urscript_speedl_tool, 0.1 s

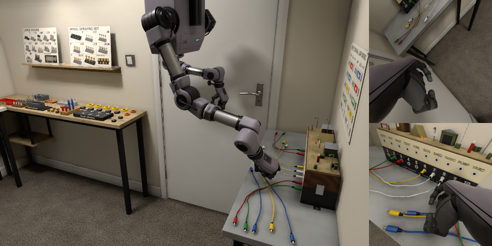R 332 610 980, 2 92 40, 96 10 -28, 10, tips 15 29 108, 22 64 109, 5 44 74, -11 40 66, -27 38 60. L 186 508 1596, -40 87 28, -74 -48 47, 10, tips 15 -29 108, 22 -64 110, 5 -44 74, -11 -40 66, -27 -38 59. Base. Camera 646, -1 35 94, 100 3 0

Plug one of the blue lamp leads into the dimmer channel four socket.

speedl(in_tool([0.067, -0.023, 0.124, 0.00, 0.00, 0.00]), a=5) # right
rq_move(232) # right
set_thumb([0.010, 0.011, -0.002]) # right
set_index([0.002, -0.021, -0.005]) # right
set_middle([0.000, 0.000, 0.000]) # right
set_ring([0.000, 0.000, 0.000]) # right
set_little([0.000, 0.000, 0.000]) # right
speedl(in_tool([0.000, 0.000, 0.000, 0.00, 0.00, 0.00]), a=5) # left
rq_move(227) # left
set_thumb([0.000, 0.000, 0.000]) # left
set_index([0.000, 0.000, 0.000]) # left
set_middle([0.000, 0.000, 0.000]) # left
set_ring([0.000, 0.000, 0.000]) # left
set_little([0.000, 0.000, 0.000]) # left
set_base([0.000, 0.000, 0.00])
